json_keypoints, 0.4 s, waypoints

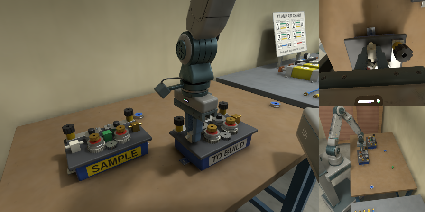R 428 -6 82, 0 0 -100, 79 -61 0, 18. Base. Camera 345 397 359, 36 -83 -42, -92 -38 -5
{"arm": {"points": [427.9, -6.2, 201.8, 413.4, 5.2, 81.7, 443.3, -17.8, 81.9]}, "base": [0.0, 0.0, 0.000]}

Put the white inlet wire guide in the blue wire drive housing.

{"arm": {"points": [427.1, -4.6, 197.8, 408.7, 10.1, 77.7, 446.5, -19.0, 77.9]}, "base": [-0.2, 0.0, -0.001]}
